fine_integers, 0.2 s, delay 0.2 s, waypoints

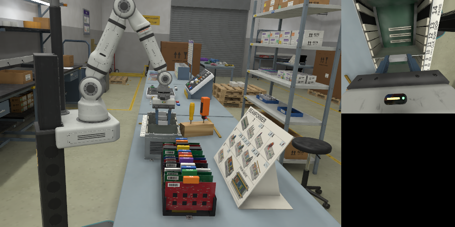R 378 -138 137, 0 -2 -100, -91 41 0, 49. Base. Camera -250 -1379 549, 46 85 -26, 88 -46 5
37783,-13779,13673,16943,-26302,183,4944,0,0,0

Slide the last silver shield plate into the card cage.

37782,-13787,13611,16951,-26300,194,6445,59,0,1
